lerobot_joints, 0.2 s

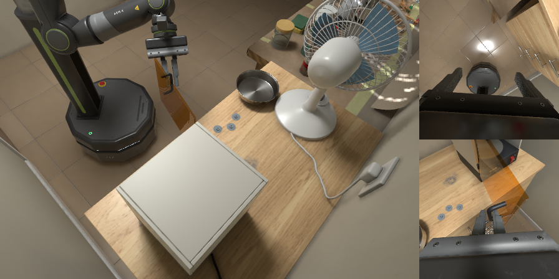R joints 6 18 106 -28 -101 72, 446 -466 144, 14 -71 -69, -98 -19 0, 13. L joints 56 -19 61 -6 -114 25, 599 -35 236, 0 0 -100, 0 -100 0, 110. Torso joints 882. Camera 505 -985 705, 7 51 -86, 100 -3 6
{"right_j1.pos": 5.8, "right_j2.pos": 18.1, "right_j3.pos": 106.3, "right_j4.pos": -28.0, "right_j5.pos": -101.4, "right_j6.pos": 71.6, "right_grip.pos": 12, "left_j1.pos": 55.6, "left_j2.pos": -19.0, "left_j3.pos": 60.5, "left_j4.pos": -6.0, "left_j5.pos": -113.7, "left_j6.pos": 24.8, "left_grip.pos": 100, "t1.pos": 882.1}

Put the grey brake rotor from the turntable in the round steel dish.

{"right_j1.pos": 5.1, "right_j2.pos": 16.4, "right_j3.pos": 108.9, "right_j4.pos": -29.2, "right_j5.pos": -101.6, "right_j6.pos": 69.6, "right_grip.pos": 15, "left_j1.pos": 55.6, "left_j2.pos": -19.0, "left_j3.pos": 60.6, "left_j4.pos": -5.9, "left_j5.pos": -113.7, "left_j6.pos": 24.8, "left_grip.pos": 100, "t1.pos": 882.1}
